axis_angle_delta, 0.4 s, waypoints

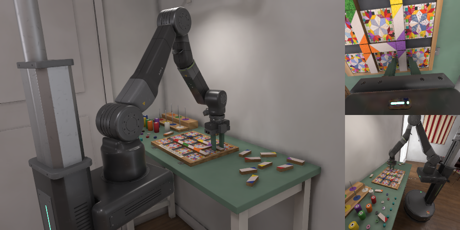R 534 -69 29, 0 0 -100, 96 -29 0, 34. Base. Camera -456 -707 478, 72 66 -24, 66 -75 -6

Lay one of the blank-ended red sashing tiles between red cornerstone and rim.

position: 0.0 -1.4 1.8; rotation: 0.00 0.02 1.00 4.9
base: 0.0 0.0 0.0
